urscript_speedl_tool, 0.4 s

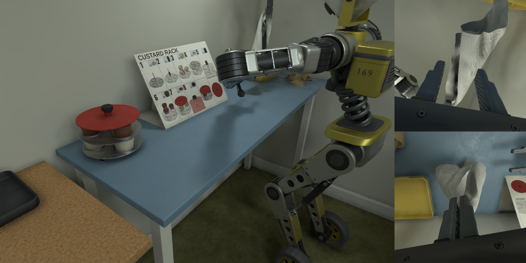R 332 72 1333, 1 100 0, -46 0 -89, 2. L 247 294 1192, 57 -3 82, -82 0 57, 43. Base. Camera 463, 0 46 89, 100 0 0

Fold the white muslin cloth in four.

speedl(in_tool([0.000, 0.000, -0.001, 0.00, 0.00, 0.31]), a=5) # right
rq_move(250) # right
speedl(in_tool([0.004, -0.004, 0.070, -0.05, 0.00, 0.00]), a=5) # left
rq_move(173) # left
set_base([0.000, 0.000, 0.000])
